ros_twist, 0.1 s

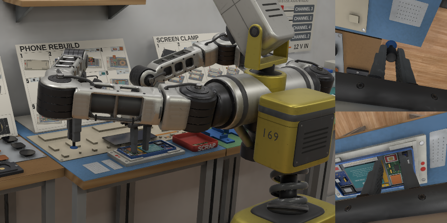R 381 112 37, 0 0 -100, 4 100 0, 29. L 422 307 94, 0 0 -100, -100 4 0, 16. Base. Camera -825 1048 602, 73 -62 -28, -64 -77 6

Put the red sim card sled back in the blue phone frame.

right_twist: {linear: {x: 0.000, y: 0.000, z: 0.000}, angular: {x: 0.00, y: 0.00, z: 0.00}}
right_gripper: {position: 0.034}
left_twist: {linear: {x: 0.000, y: 0.000, z: 0.000}, angular: {x: 0.00, y: 0.00, z: 0.00}}
left_gripper: {position: 0.000}
cmd_vel: {linear: {x: 0.000, y: 0.000}, angular: {z: 0.00}}
